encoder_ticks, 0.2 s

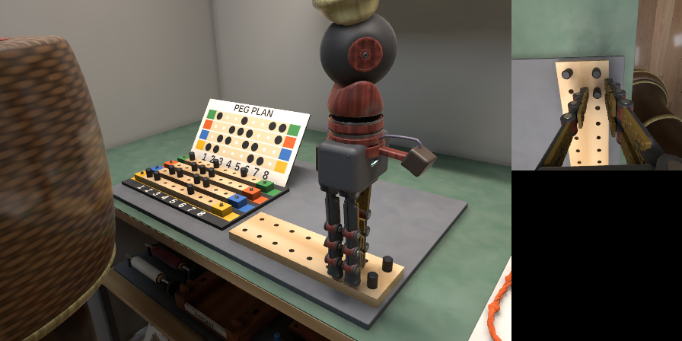R joints 67 39 43 84 -2 14 -141, 228 -478 55, 0 -1 -100, -97 26 0, 26. Torso joints 446. Camera -222 -580 386, 81 43 -39, 45 -89 -6
2814,2487,2535,3006,2029,2206,447,26,446

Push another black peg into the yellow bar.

2814,2488,2536,3005,2029,2203,447,26,446
